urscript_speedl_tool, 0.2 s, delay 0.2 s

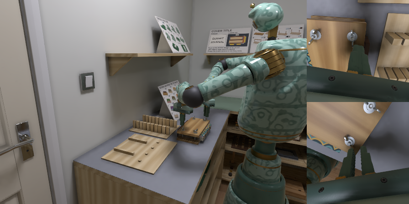R 363 407 1210, -1 100 1, -26 -2 96, 13. L 175 408 1052, -1 100 1, -79 -1 62, 0. Base. Camera 507, 0 25 97, 100 0 0

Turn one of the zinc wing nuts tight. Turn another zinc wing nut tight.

speedl(in_tool([0.040, -0.032, 0.004, 0.00, -0.03, 0.04]), a=5) # right
rq_move(185) # right
speedl(in_tool([0.038, -0.037, 0.001, -0.01, 0.01, -0.04]), a=5) # left
rq_move(185) # left
set_base([0.000, 0.000, 0.00])
